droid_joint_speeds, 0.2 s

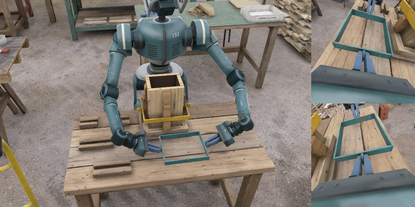R joints 49 18 -35 47 -85 80 -89, 576 -92 62, -2 85 -53, 100 3 0, 8. L joints 51 32 -53 52 -65 73 -91, 567 161 61, 3 -84 -54, -100 -4 0, 8. Torso joints 380. Base. Camera 1467 -197 1063, -78 9 -62, 12 99 -1

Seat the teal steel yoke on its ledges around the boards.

[0.29, 0.09, 0.05, 0.21, 0.02, 0.22, 0.41, 1.00, 0.35, 0.06, 0.00, 0.20, -0.02, 0.14, 0.45, 1.00, 0.000, 0.000, 0.000, 0.00]
